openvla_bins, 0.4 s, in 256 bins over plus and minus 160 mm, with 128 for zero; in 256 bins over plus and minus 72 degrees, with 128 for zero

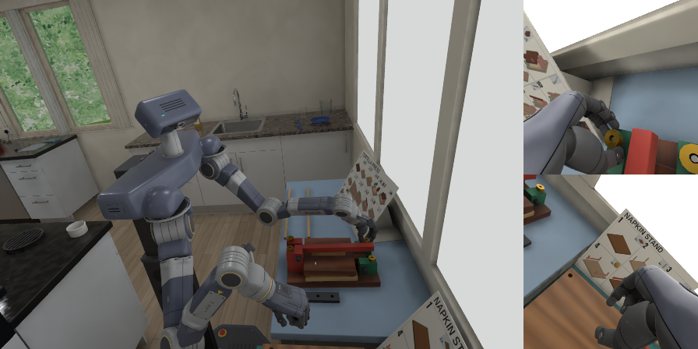R 78 361 723, 13 89 43, 99 -13 -2, 18, tips 15 24 125, 16 69 125, 7 44 74, -10 40 66, -22 39 59. L 415 262 1161, 13 90 43, -83 33 -44, 22, tips 14 -31 124, 24 -68 125, 6 -67 125, -10 -40 66, -21 -39 59. Base. Camera 887, -13 -89 -43

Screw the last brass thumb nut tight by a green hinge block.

128 128 128 128 128 128 47 128 128 128 128 128 128 128 128 128 128 128 128 128 128 128 127 128 129 132 152 140 12 128 125 127 127 131 127 128 130 127 128 128 126 129 128 125 128 128 128
